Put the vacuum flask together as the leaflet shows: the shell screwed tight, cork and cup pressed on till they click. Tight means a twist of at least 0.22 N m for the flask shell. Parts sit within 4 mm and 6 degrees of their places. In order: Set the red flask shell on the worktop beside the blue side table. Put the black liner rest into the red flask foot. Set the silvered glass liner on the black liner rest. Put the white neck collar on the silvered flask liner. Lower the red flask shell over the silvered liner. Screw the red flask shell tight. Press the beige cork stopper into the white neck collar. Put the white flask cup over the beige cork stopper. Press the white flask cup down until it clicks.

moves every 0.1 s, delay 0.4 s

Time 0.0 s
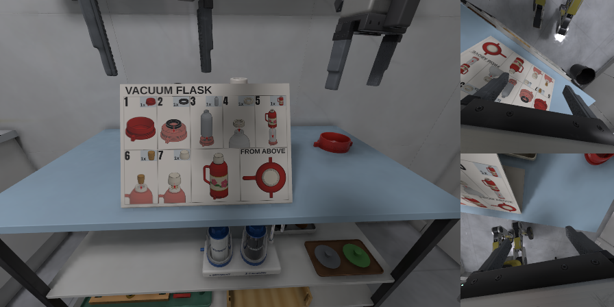C529 R559514340500600500591500541110e597490287 L477506318500600500409500459110e455480256 E475529

hold
R500499500 L500499500
R500495500e500495500 L500495500e500495500
R500490500e500490500 L500490500e500489500
R500485500e500485500 L500485500e499484500
R500482500e500481500 L500481500e500481500
R500477500e499478500 L500477500e501480501
R500473500e497476500 L500474500e503481503
R500474500e498477500 L500475500e502482503
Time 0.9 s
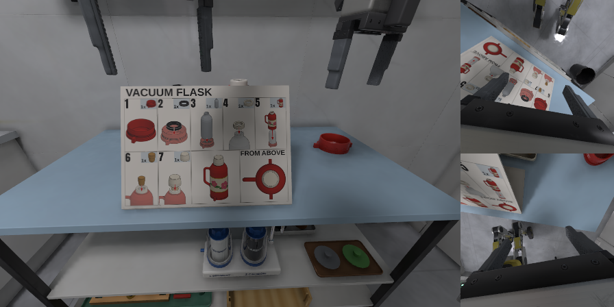C529 R559513340500600500591500541110e596490287 L477506318500600500409500459110e455480256 E475529

R500478500e499479500 L500478500e501481502
R500481500e501480500 L500481500e500479500
R500481500e501480500 L500481500e500479500
R500481500e501480500 L500480500e500479499
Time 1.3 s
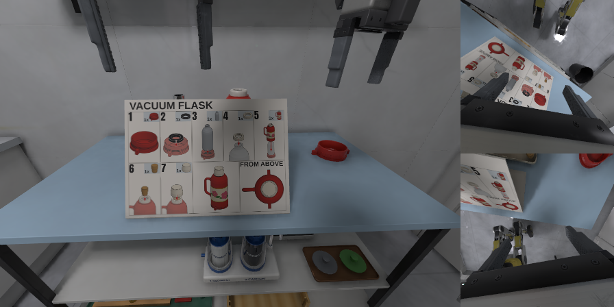C529 R559512340500600500591500541110e596489287 L477505318500600500409500459110e456481256 E475529

R500480500e500480500 L500479500e500480500
R500480500e500480500 L500480500e500480500
R500480500e500480500 L500481500e500480500
R500481500e500480500 L500481500e500479500
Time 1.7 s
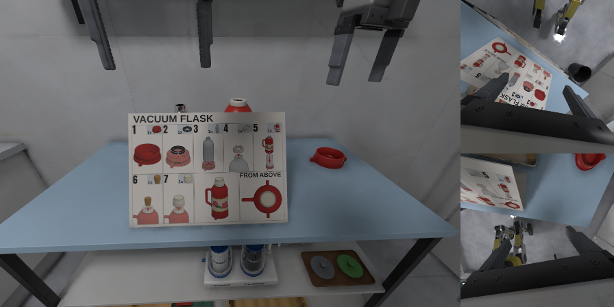C529 R559512340500600500591500541110e596489287 L477505318500600500409500459110e456481256 E475529

R500480500e500479500 L500479500e500480501
R500480500e500480500 L500479500e500480500
R500480500e500480500 L500481500e500479500
R500480500e500480500 L501481500e500480500
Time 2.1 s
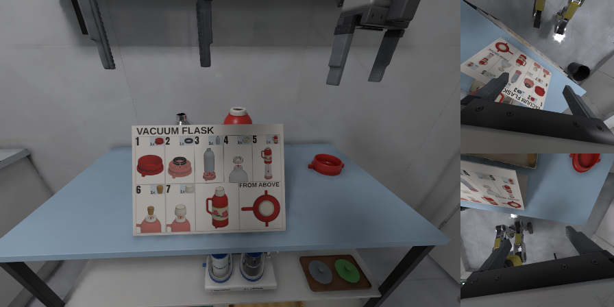C529 R559512340500600500591500541110e596489287 L477505318500600500409500459110e456481256 E475529

R500481500e500480500 L500480500e500480500
R500480500e500480500 L500480500e500480500
R500480500e500480501 L500480500e500479500
R500479500e500480501 L500480500e500479500
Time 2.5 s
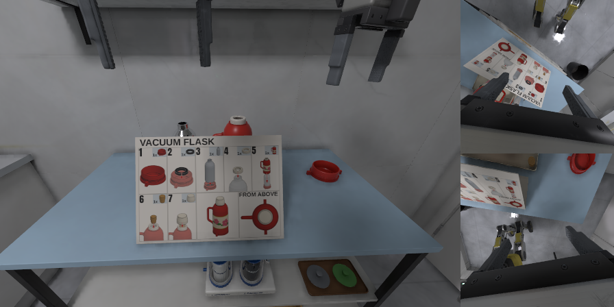C529 R559512340500600500591500541110e596489287 L477505318500600500409500459110e456481256 E475529

R500480500e500480500 L500480501e500480500
R500480500e500479500 L500479500e500480501
R500480500e500480500 L500480500e500479500
R500481500e501480500 L500481500e499478499
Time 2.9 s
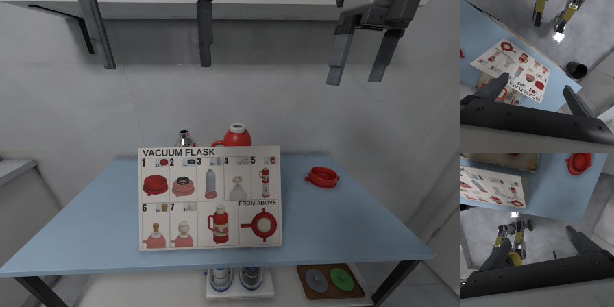C529 R559512340500600500591500541110e596489287 L477505318500600500409500459110e456481256 E475529

R500483500e502481500 L500483500e498477498
R500487500e503484500 L500487500e497478497
R500492500e502490500 L500492500e498486498
hold
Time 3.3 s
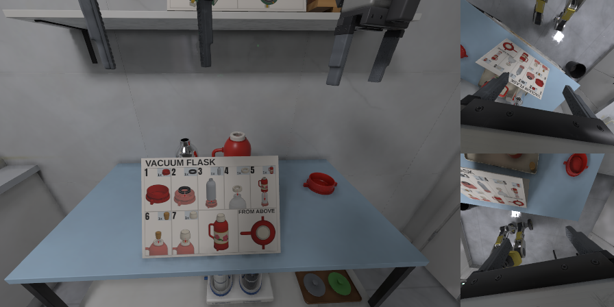C529 R559512340500600500591500541110e596489287 L477505318500600500409500459110e456481256 E475529

hold
hold
hold
hold
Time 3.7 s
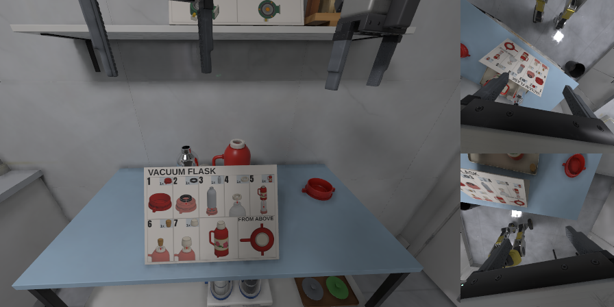C529 R559514340500600500591500541110e597490287 L477507318500600500409500459110e455480256 E475529

hold
B500500495
B500500488
B500500480
B500500472
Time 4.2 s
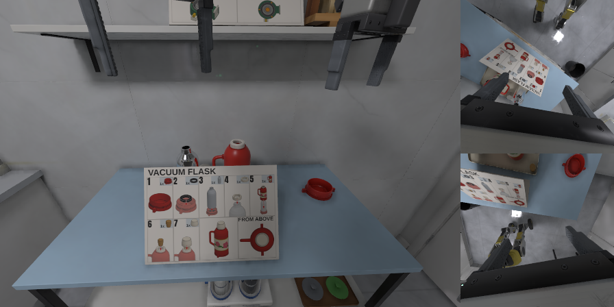C529 R559514340500600500591500541110e597490287 L477506318500600500409500459110e455480256 E475529

R501500500 B500500463
L501499500 B500500456
B500500449
R501499499 L501500500 B500500443
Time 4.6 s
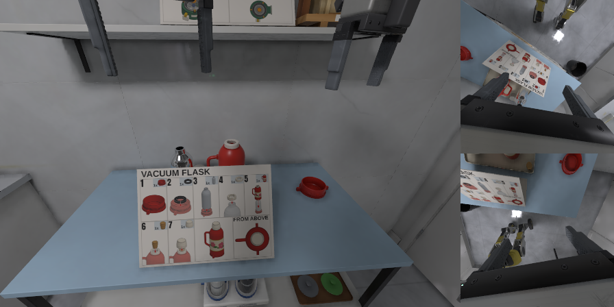C529 R559514340500600500591500541110e596490288 L477506318500600500409500459110e455480255 E475529

B500500437
B500500432
B500500427
B500500423
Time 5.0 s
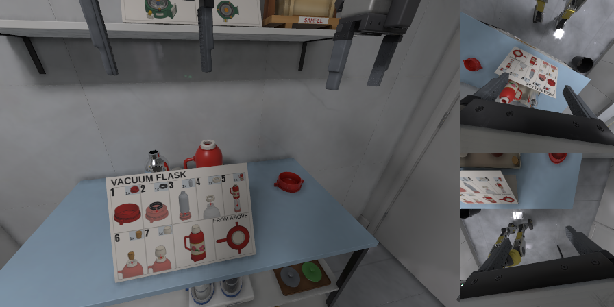C529 R559514340500600500591500541110e595490289 L478506318500600500409500459110e454480255 E475529

R501500500 B500500420
B500500418
B500500416
L501500500 B500500415
